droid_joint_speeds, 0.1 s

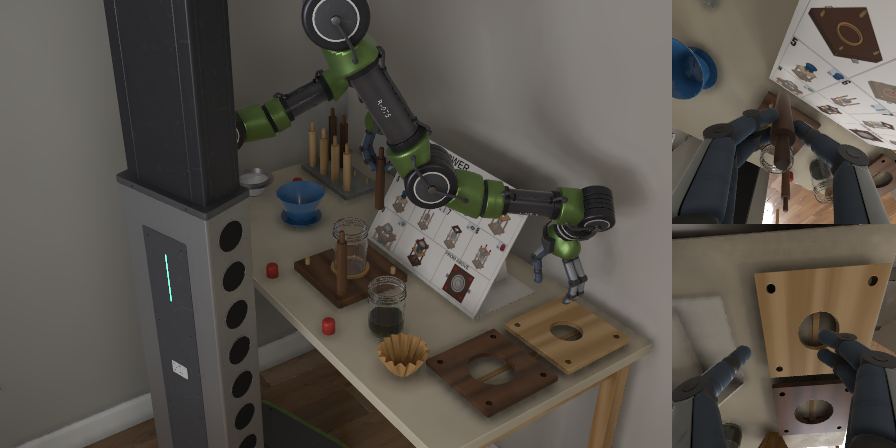R joints 52 23 61 32 -106 58, 416 -567 100, -2 -2 -100, -30 -95 2, 74, tips 0 -46 146, 12 45 147, -12 45 147. L joints -34 8 105 27 -84 137, 441 -84 238, 0 2 -100, 15 -99 -2, 14, tips 0 17 145, 12 -15 146, -12 -14 146. Torso joints 749. Base. Camera -1065 -1110 1170, 68 52 -52, 61 -79 0

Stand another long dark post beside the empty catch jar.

[0.00, 0.00, 0.00, 0.00, 0.00, 0.00, 0.42, 0.000, 0.000, 0.000, 0.000, 0.000, 0.000, 0.000, 0.000, 0.000, -0.54, 0.02, -0.17, -0.10, 0.20, 0.11, 1.00, 0.000, 0.000, 0.000, 0.000, 0.000, 0.000, 0.000, 0.000, 0.000, 0.000, 0.000, 0.000, 0.00]
